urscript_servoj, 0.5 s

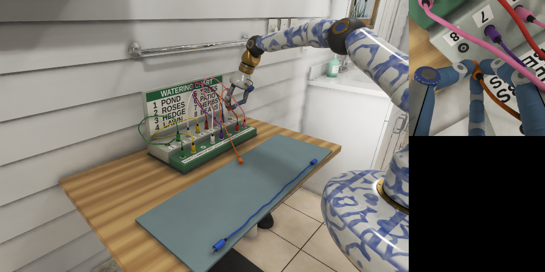R joints 25 61 40 52 -20 60 -41, 736 -26 116, 26 25 -93, 69 63 36, 9, tips 0 -12 147, 11 6 147, -11 7 147. Torso joints 516. Base. Camera -53 631 446, 76 -50 -42, -56 -83 -1
servoj([0.4277, 1.0595, 0.6941, 0.9119, -0.3573, 1.0540, -0.7156])
rq_move(239)
set_thumb([0.000, -0.012, 0.147])
set_index([0.011, 0.006, 0.147])
set_middle([-0.011, 0.007, 0.147])
set_torso([0.516])
set_base([0.000, 0.000, 0.0000])

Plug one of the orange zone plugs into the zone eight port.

servoj([0.3436, 1.2074, 0.6740, 0.6266, -0.3465, 1.2811, -0.7485])
rq_move(255)
set_thumb([0.000, -0.001, 0.141])
set_index([-0.004, -0.002, 0.138])
set_middle([0.004, -0.002, 0.138])
